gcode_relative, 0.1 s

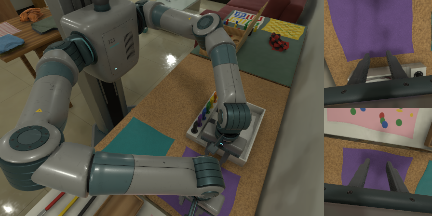R 680 -351 68, 0 0 -100, -100 0 0, 45. L 680 -161 68, 0 0 -100, -100 0 0, 45. Base. Camera 681 -521 711, -36 55 -76, 84 55 0

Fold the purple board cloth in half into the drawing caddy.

T1 G91 G1 X0.0 Y0.0 Z-12.0 A0.0 B0.0 C0.0 S48.3
T2 G91 G1 X-0.9 Y-0.6 Z-12.0 A0.0 B0.0 C0.0 S48.4
